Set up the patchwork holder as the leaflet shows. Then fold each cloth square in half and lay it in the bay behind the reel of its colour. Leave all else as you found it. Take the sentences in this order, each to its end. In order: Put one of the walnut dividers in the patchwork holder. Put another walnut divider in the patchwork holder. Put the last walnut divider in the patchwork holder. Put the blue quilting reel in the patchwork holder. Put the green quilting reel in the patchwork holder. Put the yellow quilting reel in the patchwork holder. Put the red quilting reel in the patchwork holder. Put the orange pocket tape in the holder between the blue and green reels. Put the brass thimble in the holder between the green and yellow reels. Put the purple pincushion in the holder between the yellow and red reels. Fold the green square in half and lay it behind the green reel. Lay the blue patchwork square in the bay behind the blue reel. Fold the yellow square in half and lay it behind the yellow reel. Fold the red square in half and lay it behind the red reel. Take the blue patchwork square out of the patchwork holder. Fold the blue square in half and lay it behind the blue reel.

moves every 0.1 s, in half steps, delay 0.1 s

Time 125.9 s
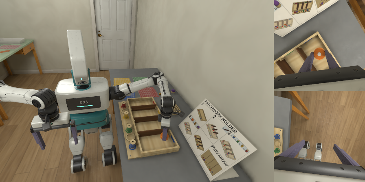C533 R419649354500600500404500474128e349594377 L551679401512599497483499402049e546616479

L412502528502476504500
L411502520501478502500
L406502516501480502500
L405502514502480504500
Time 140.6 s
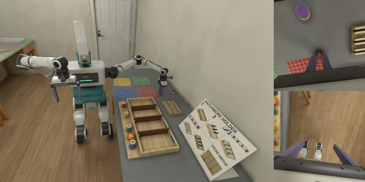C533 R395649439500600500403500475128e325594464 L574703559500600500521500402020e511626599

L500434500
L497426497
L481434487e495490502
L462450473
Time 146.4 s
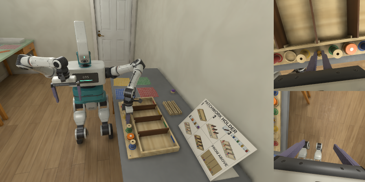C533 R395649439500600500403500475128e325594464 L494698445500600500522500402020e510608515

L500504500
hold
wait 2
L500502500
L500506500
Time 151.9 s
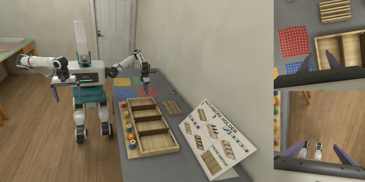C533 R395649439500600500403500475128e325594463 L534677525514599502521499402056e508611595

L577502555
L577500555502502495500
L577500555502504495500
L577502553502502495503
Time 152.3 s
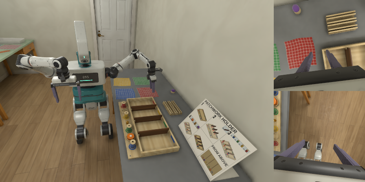C533 R395649439500600500403500475128e325594463 L551677537517598503519500402059e503612600

L578502553501502493500
L577500553501502493500
L577500553502502495500
L577502553502502495503
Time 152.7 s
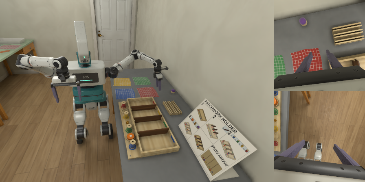C533 R395648439500600500403500475128e325594463 L568678549521598503517500401062e503614602

L577502553502502495500
L577502553501502493500
L578502553501504493500
L578502553
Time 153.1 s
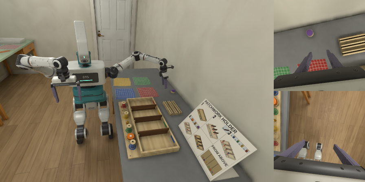C533 R395648439500600500403500475128e325594463 L585678560524597503515500401065e506616601

L577502553502502495500
L573504551501502493503
L568516544
L559530533500502496500
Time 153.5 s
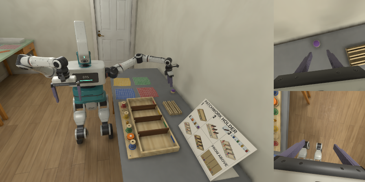C533 R395648439500600500403500475128e325594464 L603680573527596503513500401065e514623594

L543546518
L528554509
L519546503
L511532500
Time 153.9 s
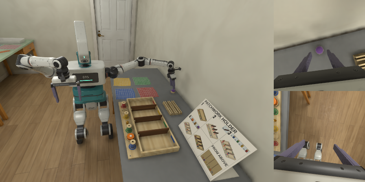C533 R395649439500600500403500475128e325594464 L610689576528596503512500401068e517627591

L504516500
L502504499502500499500
hold
hold
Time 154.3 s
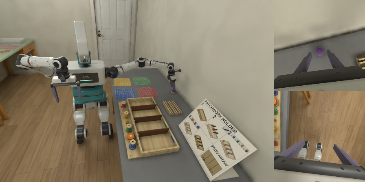C533 R395648439500600500403500475128e325594463 L611693576529596504512500401068e518629590

L503506501
L505514502
L507524501
L509530500
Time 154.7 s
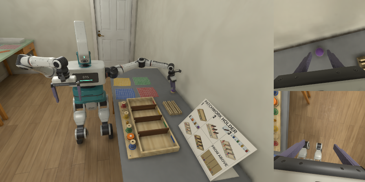C533 R395649439500600500403500475128e325594463 L612695576529596504512500401068e519630589

L512530501
L512528501
L507522501
L503514501
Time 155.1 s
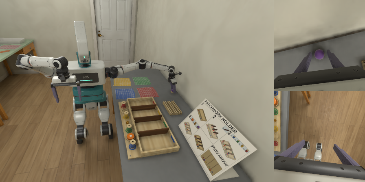C533 R395649439500600500403500475128e325594463 L614702576529596504512500401068e521633587

hold
hold
L502500499
hold
L500500500
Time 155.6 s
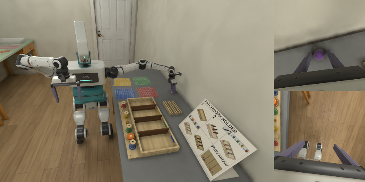C533 R395649439500600500403500475128e325594463 L615702576529596504512500401068e521634586

L500500500500500500495
hold
hold
hold
L500500500500500500495
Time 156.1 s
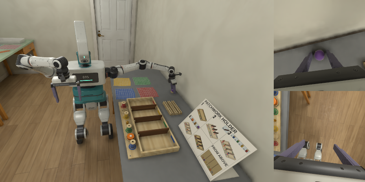C533 R395649439500600500403500475128e325594463 L615702576529596504512500401063e521634586

hold
L500500500500500500495
hold
L500500500500500500495
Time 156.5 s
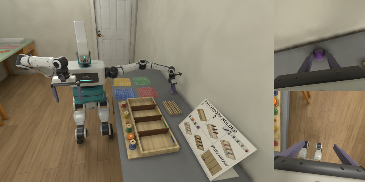C533 R395649439500600500403500475128e325594463 L615702576529596504512500401053e521634586

hold
L500500500500500500495
hold
L500500500500500500495
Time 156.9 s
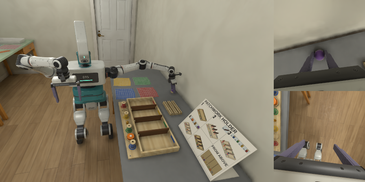C533 R395649439500600500403500475128e325594463 L615702576529596504512500401045e521634586

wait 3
L500478500
L500454500
L498436501
L495428498
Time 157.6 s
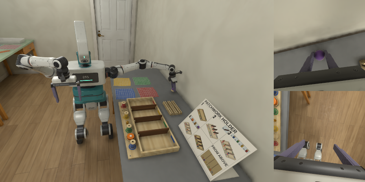C533 R395649439500600500403500475128e325594463 L614696576529596504512500401045e521632586

L483432490
L467446480500498500500
L449468468
L433486458498498501500
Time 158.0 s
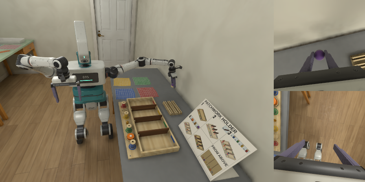C533 R395649439500600500403500475128e325594463 L609682573529596505513501401045e519627589

L422494454498496501500
L420496453e461470535
L421498450499498503500
L421498450499498503500
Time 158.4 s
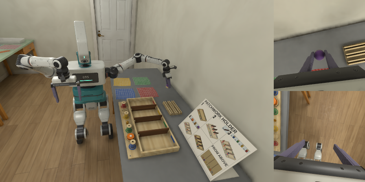C533 R395649439500600500403500475128e325594464 L590681562530595505515501401045e508619600

L421498452499496503500
L421496452
L422496449498498501500
L423496451498496501500
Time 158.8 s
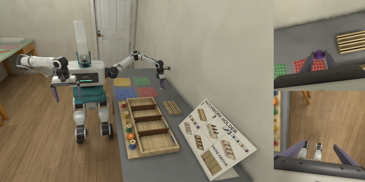C533 R395648439500600500403500475128e325594464 L575680552529595506517500402045e504616603

L421496452
L421496452499498503500
L421496452501498502500
L423496451501498502500
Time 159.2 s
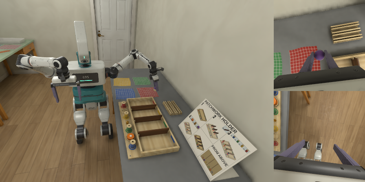C533 R395648439500600500403500475128e325594464 L558679542529595506520500402045e501613604

L423498451499498503500
L424498448499498503500
L428498442499498503500
L433500438
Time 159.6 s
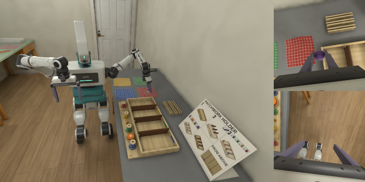C533 R395648439500600500403500475128e325594464 L541678531529595507521501402045e503611600

L435502437
L436502436
L436502435
L436502435
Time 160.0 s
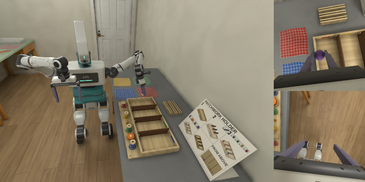C533 R395648439500600500403500475128e325594464 L526678517529596507522501402045e511611590

L439502437
L441500441e510464423
L440500439498500501500e487434422
L437500434e476430417
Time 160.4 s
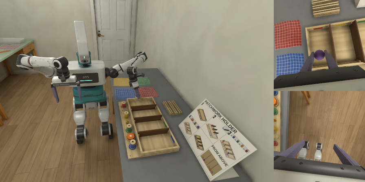C533 R395648439500600500403500475128e325594464 L511678503529595507522501402045e517605568

L435500433498500501500e470436413
L435500433
L435502433e467460412
L437504434e483488413
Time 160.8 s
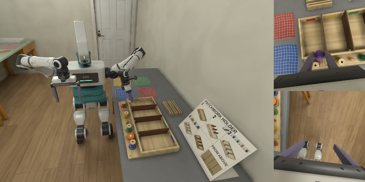C533 R395648439500600500403500475128e325594464 L496679489529595508522501403045e509592548

L449520446e502514422
L465540461e506524436
L483554477e514532452
L493562490e520538467
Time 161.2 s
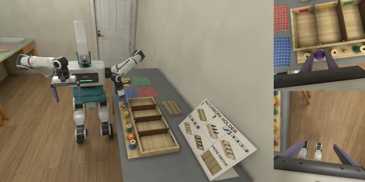C533 R395649439500600500403500475128e325594464 L488687480529595507522501403045e510597532

L499554498e514528478
L502540499
L500520500
L500506500
